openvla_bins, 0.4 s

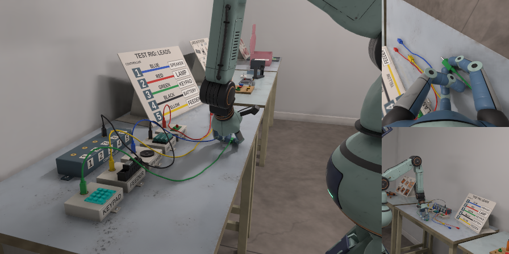R 133 33 996, 25 48 84, -29 86 -41, 23, tips 0 28 102, 14 7 146, -13 8 147. Base. Camera 378, 0 -94 -33

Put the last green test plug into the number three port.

128 128 128 128 128 128 6 128 128 128 120 124 124 136 124 123 128 128 128
